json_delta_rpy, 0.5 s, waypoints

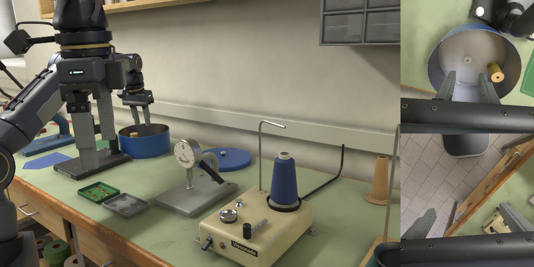R 371 -11 1160, 0 0 -100, 0 100 0, 110. L 333 789 984, 8 15 -99, -86 50 1, 38. Camera 492 -478 1307, 4 96 -29, 100 -6 -5

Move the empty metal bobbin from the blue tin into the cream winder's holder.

{"right": {"position": {"x": 0.0, "y": -0.4, "z": 0.0}}, "left": {"position": {"x": 1.4, "y": 3.2, "z": -8.4}, "rotation": {"roll": 0.3, "pitch": -0.4, "yaw": 0.2}}}
